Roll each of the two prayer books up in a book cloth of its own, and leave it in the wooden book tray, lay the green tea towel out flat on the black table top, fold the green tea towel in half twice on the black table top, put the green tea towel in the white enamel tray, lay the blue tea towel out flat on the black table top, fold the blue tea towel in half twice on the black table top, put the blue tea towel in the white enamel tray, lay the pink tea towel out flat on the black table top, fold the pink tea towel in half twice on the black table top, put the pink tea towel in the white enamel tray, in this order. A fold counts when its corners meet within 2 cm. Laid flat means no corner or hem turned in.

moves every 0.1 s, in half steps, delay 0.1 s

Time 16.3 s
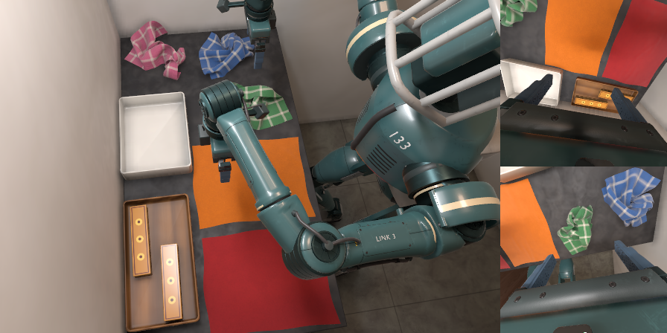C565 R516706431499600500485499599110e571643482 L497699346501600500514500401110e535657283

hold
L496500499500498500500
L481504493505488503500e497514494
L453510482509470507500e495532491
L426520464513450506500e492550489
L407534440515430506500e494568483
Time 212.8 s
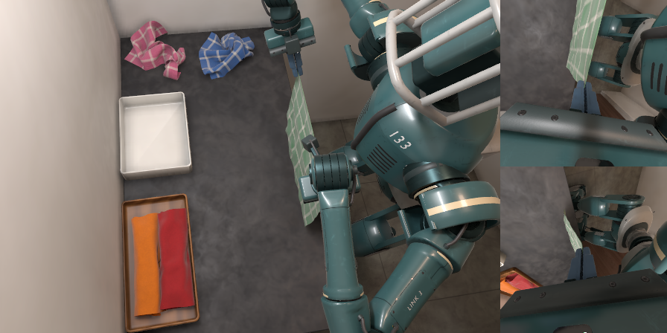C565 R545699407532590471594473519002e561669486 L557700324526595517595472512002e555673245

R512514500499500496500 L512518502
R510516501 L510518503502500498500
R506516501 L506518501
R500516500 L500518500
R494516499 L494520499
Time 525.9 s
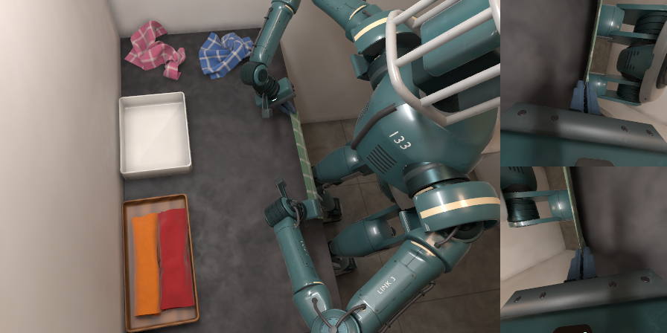C565 R547757414560580495420558484002e548687478 L560758334554579529581442505003e551687251

R475504497 L475504495498500502500
R473504498500500502500 L475504495
R473504498501500504500 L475502495
R473504496 L473502496500500502500
R473504496500500502500 L473504496
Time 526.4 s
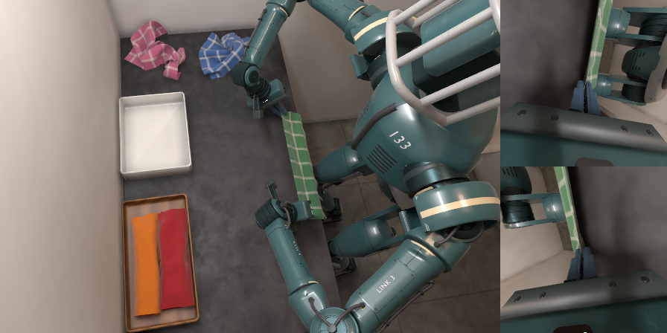C565 R540758413558581495419557484002e545688475 L553759333553580529582443505003e550687252

R473504498 L473504496498500502500
R473502498498500502500 L473502496
R471502498 L471502496500500502500
R471502496500500502500 L471502496
R471502496 L473502496500500502500
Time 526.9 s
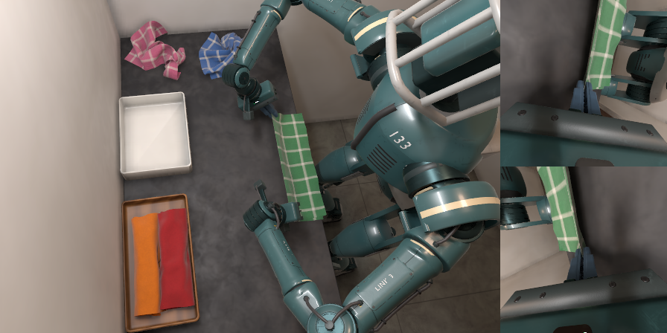C565 R533759412557582495418556484002e541688472 L545760332552580529583444506003e549687253

R471502498500500502500 L473502494498500502500
R471502498 L471502494
R471504496500500502500 L471502496500500502500
R469502496 L471502496
R469502496500500502500e481496482 L469502494
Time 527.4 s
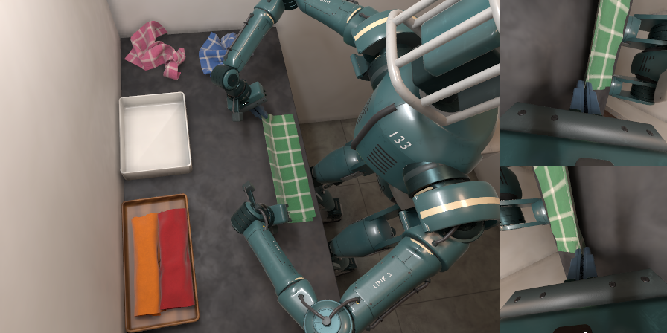C565 R525759411556583495418555484002e538689469 L538761331551581529584446506003e547688255

R467502496 L465502495498498502500
R463502497500500502500 L465502495
R461502495500500502500 L463500493
R461502495 L463500493
R461502495500500502500 L461502493500500502500
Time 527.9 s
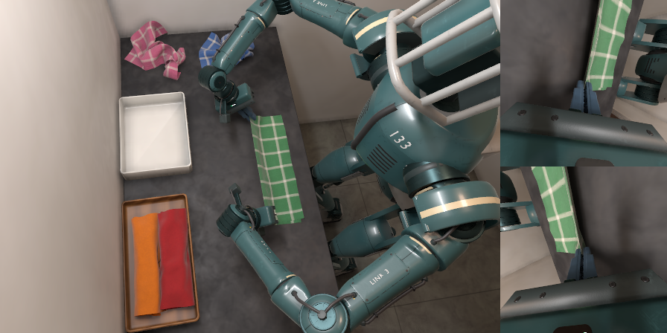C565 R516760410555583494417554484002e533689464 L529761329549582529584447507003e545688258

R463502495 L463502493
R463502495500500502500 L463502493498500502500
R463502497 L465502495
R465502497500500502500 L467500494
R469502496 L469500494
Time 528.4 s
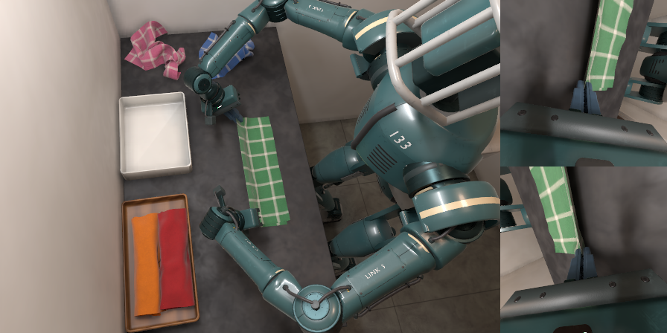C565 R505760408554584494416553484002e529691457 L518761327548583529585448507003e542689263

R473500498500500502500 L473502494500500502500
R475500497 L477502495
R480500499500500502500 L481500496
R486502500 L486500498
R492500501
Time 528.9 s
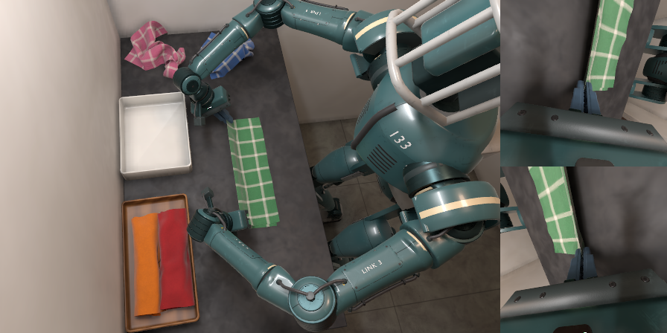C565 R499760407553584494416552484002e526691453 L512762327548583529585449507003e541690266

R498500500 L498502498
hold
hold
L502500500
R500500502500500500510
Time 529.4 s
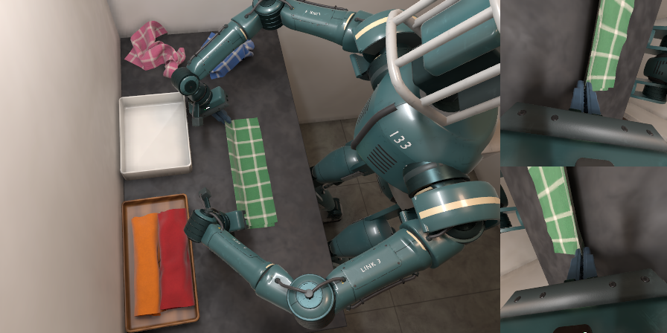C565 R498760407553585494416552484003e526691453 L511762326548583529586449507003e541690266

R500500502500500500505
R500500500500498500506
R502498500
R500498500500500500510
R500498500500500502500e498488502
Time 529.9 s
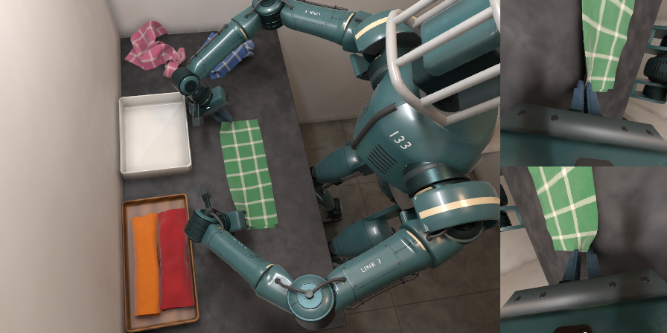C565 R499760407553585494416552484018e526691453 L512762326548583529586449507003e541690266

Re498490498 Le496492501
R498496498
R494494499502500500500
R490492499502500502500
R488490498503500504503
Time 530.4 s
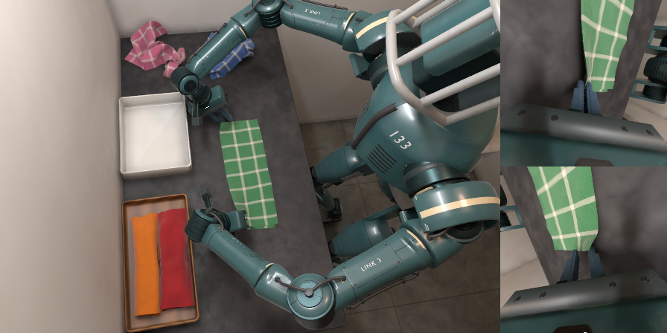C565 R497759407552585496415551484018e525689453 L512762326548583529585449507003e540689267

R486488498503498504500
R486486498503498506500
R490484497501500506500
R494484499501500506500
R498484498503502506500
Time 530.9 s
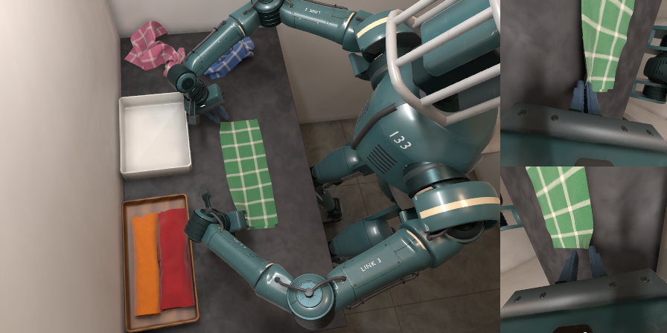C565 R494755406548588497413547484021e525687452 L512762326548583529585449507003e540689267

R502484498503504506504
R506482497505508507500 L500498500
R507478495507512507507 L500496500498500500500
R509476493507514509500 L498492500496500501500
R511476490507518509500 L498492502496502499500
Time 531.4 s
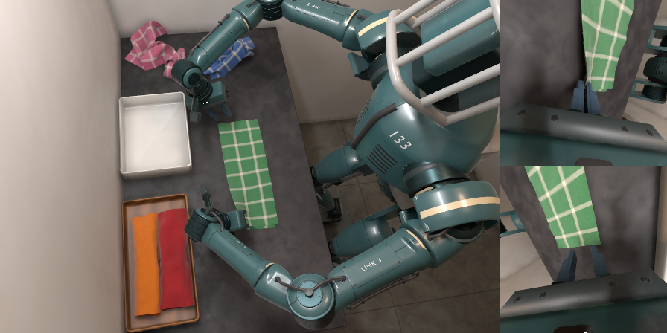C565 R496750405541591498409541494028e526684456 L511761326548584528586449508003e540688267

R513474488509522509500 L499490504494502499500
R514474488510524511505 L499486504494500499500
R516474488510524511500 L498484502494500499500
R516474486510526511503 L499484504494500497500
R516474486508528511500 L499484504492502497500
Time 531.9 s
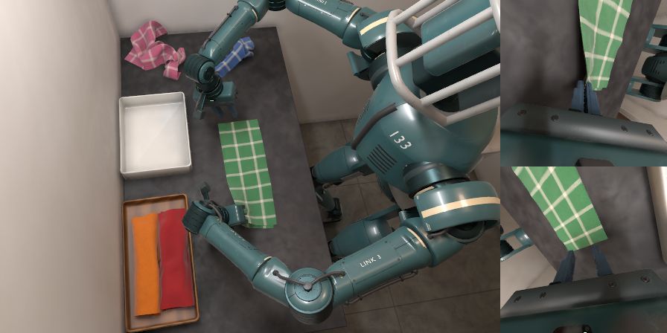C565 R500742401530595498407530521036e529680460 L511757328550584522584447510003e538686269

R518474485508528511500 L499482504492502497500
R518478485508526511500e505478509 L499482504492500499500
R516480486508526511504 L499484504492500499500
R516480486505526509500 L499484506492500499500
R516482486503524510500 L497484506494500499500
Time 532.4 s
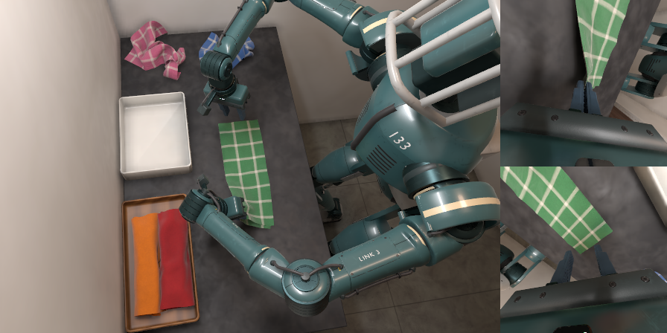C565 R505737398520598498412519543040e531675463 L511753329551585515584447513003e537682273

R516486486503524510500 L499486506494500499500
R516488484503524510500 L499488506494500499500
R516488482503524510500 L499488506494500499500
R518488481503524510503 L499486508494498499500
R519488479503526510500 L499486510492498499500
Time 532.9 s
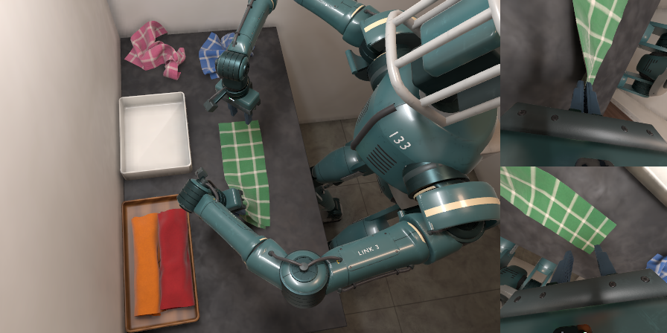C565 R509733393510599498423510563043e532673464 L510749330552585511583447517003e535680276

R519490479501526510500 L499486510492498499500
R519490477501526510500 L499486510492500497500
R519488477501526510500 L499486510492498497500
R519488477499528510500 L497486510492498499500
R521490477499528510503 L497486510492498499500
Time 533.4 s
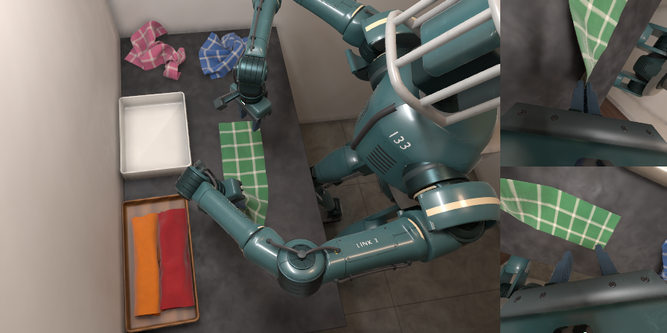C565 R515730387500600497440502580043e530671462 L510745333553585504582447522003e534678281

R521492477499526510500 L498488512492498499500
R521492477499526510500 L499488510492498499500
R519492477497524510500 L499488510494498499500
R517492477497524508500e489484481 L497488510494498501500
R517492477497524508500e487486480 L497488510494498501500
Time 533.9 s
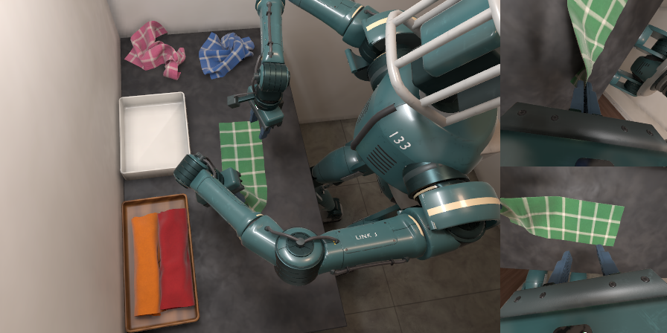C565 R520728381489599497463499593046e527669457 L509742337553585499581449528003e532676286

R517492479497522508503e487492478 L499490510494498499500
R516494482497518506500 L499490510494498499500
R514496484497518506500 L499492508494498499500
R512496484497516506500 L499492506494498499500
R512496486499514504500 L501494506
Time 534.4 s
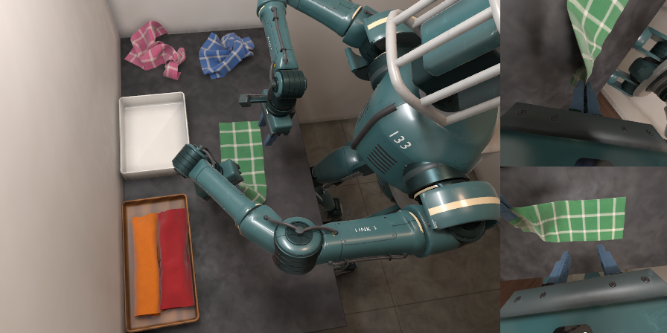C565 R524726376482598497479499598049e524667452 L509739339554584496580450532003e532674290

R509496491499510504500 L499494506498500500500
R505496493499508504500 L499496504498500500500
R503498495
hold
hold
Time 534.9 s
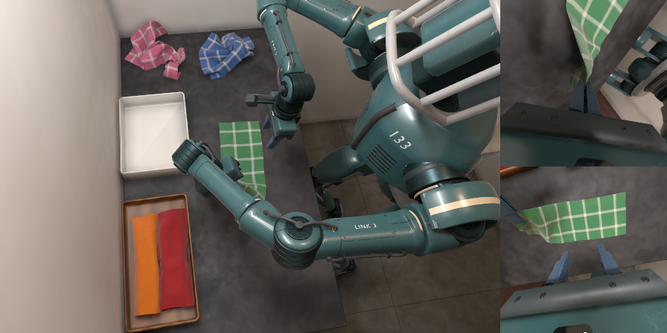C565 R526725375480598497485500599049e523667449 L509738339554584494580450533003e532674291

hold
R498500512 L506494501
R497500525500500498497 L511488505504500499500
R497500535 L515484508506500499500
R494500541 L517482508508502499500
R492500547500500498500 L519482507508502497500
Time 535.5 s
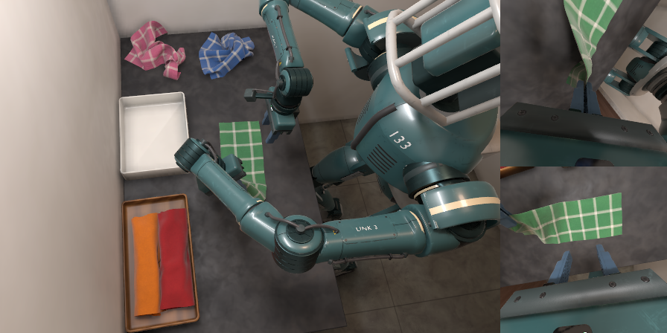C565 R525725380481598497485500599046e527668458 L512736340555584497580449531003e532672288

R493500549500502498496 L521482507508502497500
R493500551500502498500 L525486507508502497500
R493500549502500498500 L527490506510502499500
R494500543 L529496506510502499500
R495500537500500498500 L533500504508504497500
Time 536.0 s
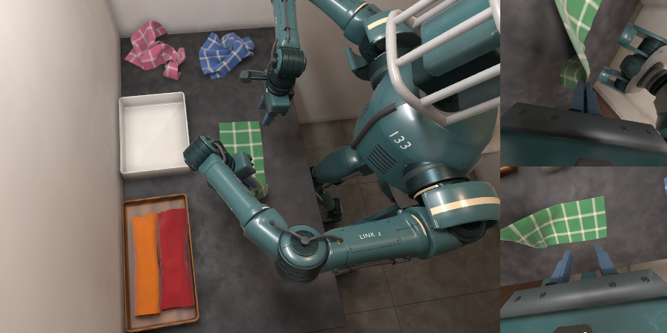C565 R523725394482598497485500599042e538670471 L518732342556583502580445525003e533671283

R496500529500500498500 L541500504510504497500e507498475
R496500519500500500497e516496512 L545500506510502497500e510496472
L547500504510502497500
L549500503512502496500
R500500500 L549500503512502496500
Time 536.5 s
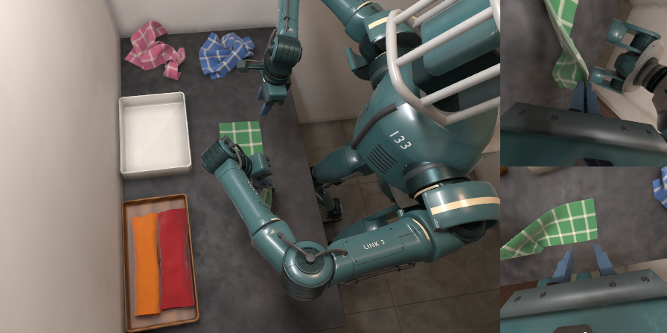C565 R522725399483598497485501599039e543670475 L530732344558581508579441518003e536672275

L547500502510502499500
L542500500508502499500
L536500499508502499500
L526500498508502497500
L516500498506500499500
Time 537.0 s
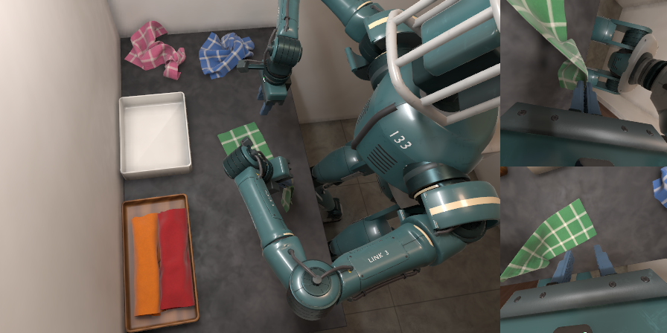C565 R522725399483598497485501599039e543670475 L542732344560579514578439511003e538673268

L505502495504498499500
L499504492504498499500
L492508489504500499500
L490510489504500501500
L488512487504498501500
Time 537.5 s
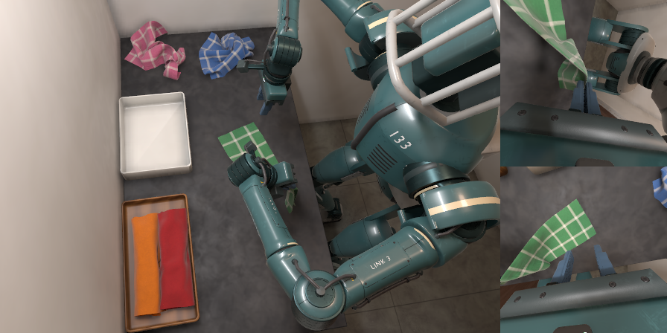C565 R522725399483598497485501599039e543670475 L542734342560578518578438509003e540675265

L486514486
L484516486502500500500
R500500500500500498497 L484516486504500499500
R500500500500500498497 L484516484
L484516484502498502500
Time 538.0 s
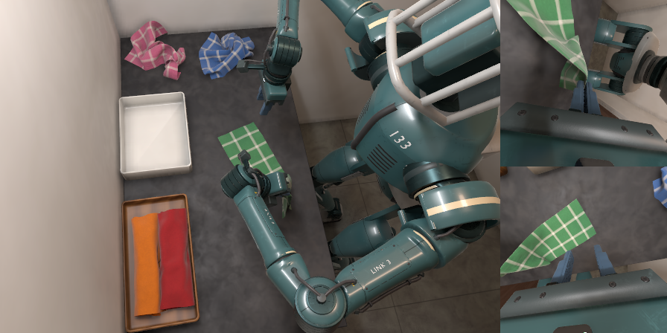C565 R522725399484599497485501599036e543670475 L538737338559578521578438508003e541678263

L484516486502498502500
L484516486
L482518484502500502500
L479518483
L479518483502498502500
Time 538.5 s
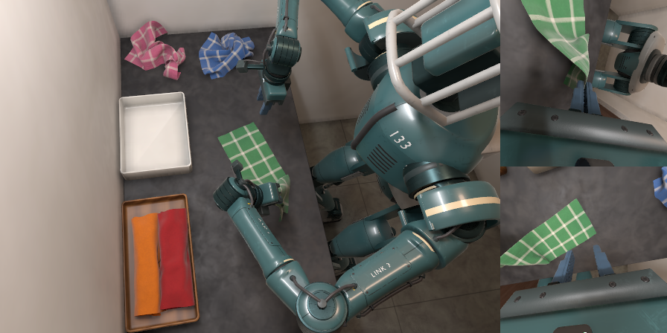C565 R522725399484599497485501599036e543670475 L533742334558578523579439507003e542680261

L478518485502498502500
L478520485503500504500
L478520485503500504500
L477518483
L480518485502498502500
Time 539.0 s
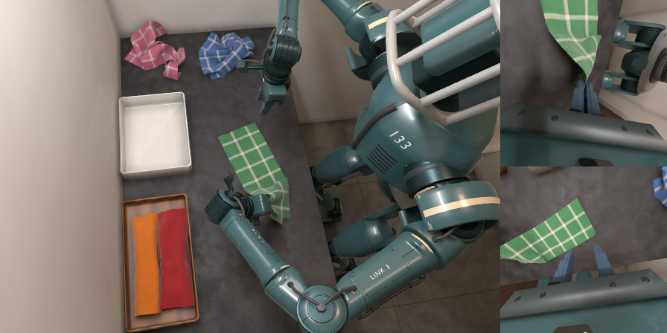C565 R522725399484599497485501599036e543670475 L526748329556579525580441507003e543683260

L480520487503498504500
L480520487
L480520485503500504500
L480522487503500506500e500502500
L482520486501498506500
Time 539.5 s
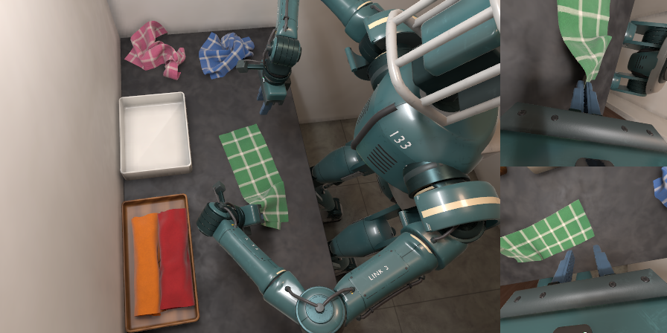C565 R522725399484599497485501599036e543670475 L522753326553580528582443506003e543685260

L482518488501498504500
L482518486501500504500
L484516488501500504500
L484512490
L485510490
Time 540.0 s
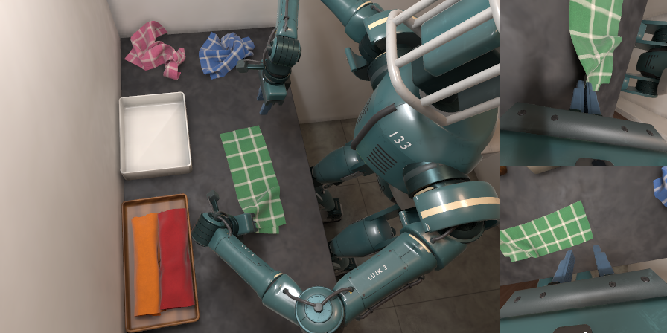C565 R522725399484599497485501599036e543670475 L517757322550582529584446507003e543687261

L484510490500500502500
L485510490501500504500
L484510490
L486508490498500502500
L487506492
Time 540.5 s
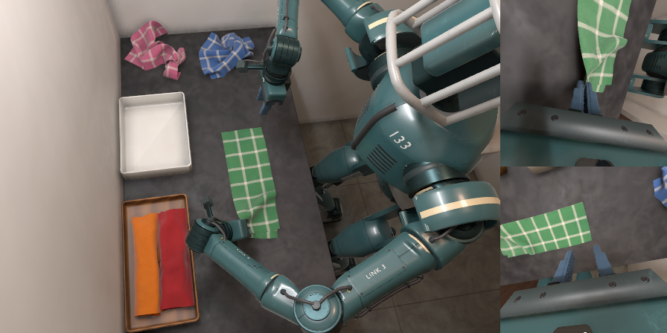C565 R522725399484599497485501599036e543670475 L513760320549582529585448507003e543688262

L489506493500500502500
L491506495
L493504495
hold
hold
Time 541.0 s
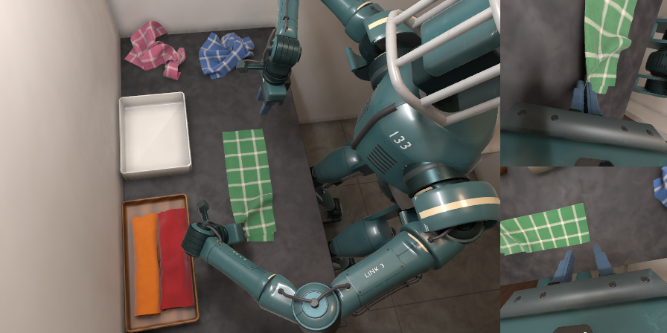C565 R522725399484599497485501599036e543670475 L510761318548583529586449507003e542689263

hold
L500500500500500500505
hold
L498498500500500500509
hold
L500498500500500502505
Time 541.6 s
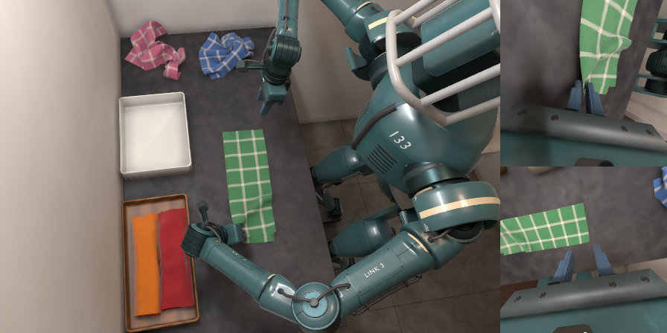C565 R522725399484599497485501599036e543670475 L510761318548583529586449507013e542689263

hold
L498496498498498500500
L496494499498498500500
L494492499498500502500
L490490499496500503500
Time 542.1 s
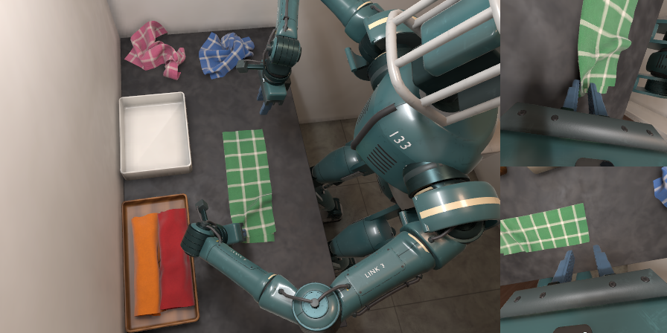C565 R522725399484599497485501599036e543670475 L509760318546584528586450508018e542688262

L488488500496498503503
L486486498496498503500
L487486496496498503500
L490486499494498503500
L494488501494496503503
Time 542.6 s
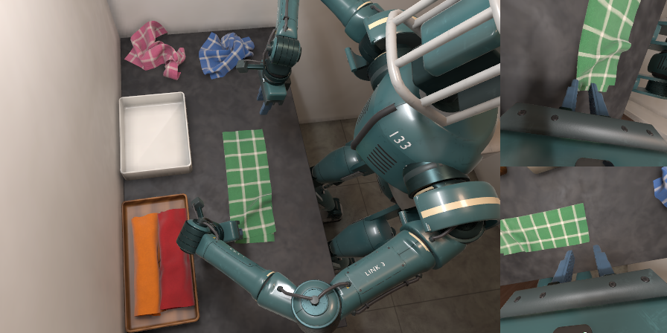C565 R522725399484599497485501599036e543670475 L506756317544586526587452511021e541685263

L496490503494494503500
L496490503492492503500
L497490506490490503500
L498490512490486503504
L498488514490484501500
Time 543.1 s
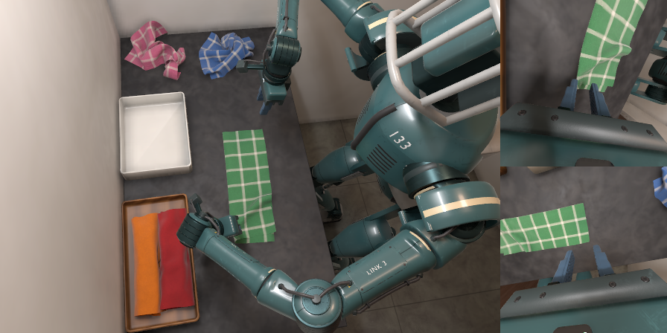C565 R522725399484599497485501599036e543670475 L505754319539589522587456523028e541682263

L496488517488482502500
L497488519486480502500
L496490519486478502505
L497490521488476504500
L497490523488474504500
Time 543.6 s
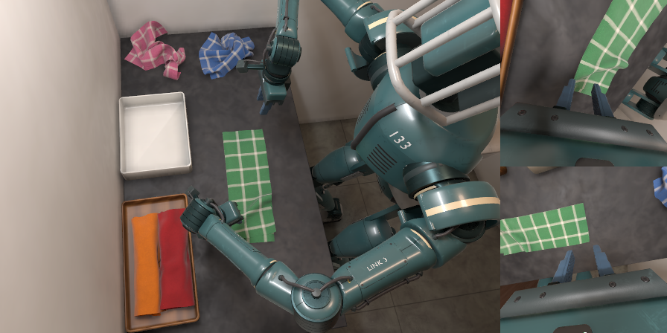C565 R522725399484599497485501599036e543670475 L504751323534592519582461542033e540678265

R502502498500500502500 L497490523486474502500
R501504496 L495492523486474502504e492480517
R503508492 L495494523488474504500e492478517
R502510488500500502500 L495494523488474504500
R504512483 L497494523488476504500
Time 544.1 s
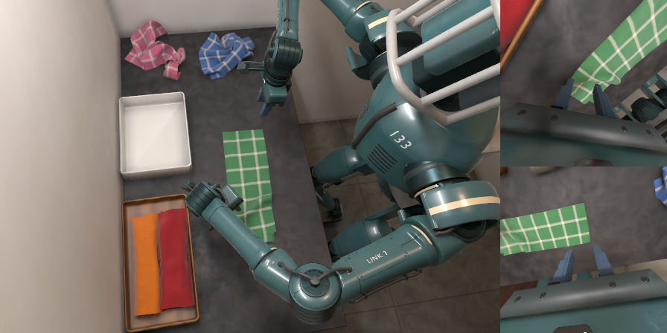C565 R522727398483598497485500599036e541670473 L503749329528595515569469565037e538673270

R505514481500502502500 L497494521490476503503
R507516479499502504500 L497498521492478503500
R507518475499500504500 L497500521492480503500
R506518473499500504500 L499500520493480505500
R506520473501500504500 L498502518493480505500
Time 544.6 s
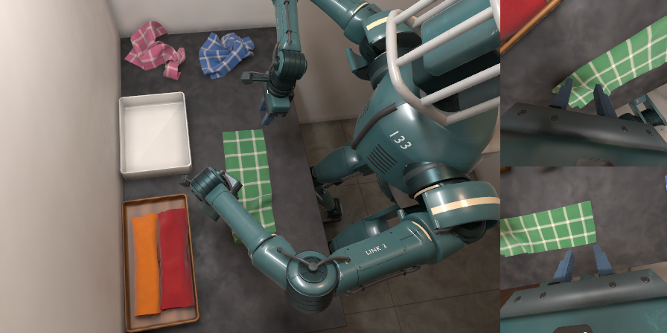C565 R524731391479598497486501599036e535672467 L502748336521597511553479582040e536670274

R508522471501500504500 L498504518493478505500
R508522469499500506500 L499506520493478505500
R510522468499500506500 L501508522493478505500
R510524468499500506500e471510464 L501510522493478505500
R510524466499500504500e470510458 L501510522493478505500
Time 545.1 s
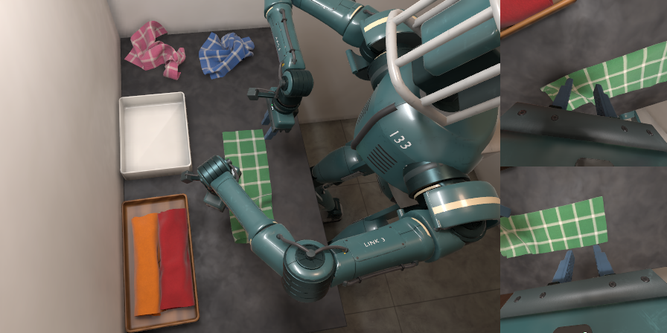C565 R526738383474596496486500599036e527675458 L502750341515599508536487593040e534668279

R508524467499500504503 L499510522493478505503
R508524467499500506500 L501512522495478505500
R510524466499500506500 L501512522495478505500
R510524466499500504500 L501514522495478505500
R508524469499500504500 L501514522495480507500
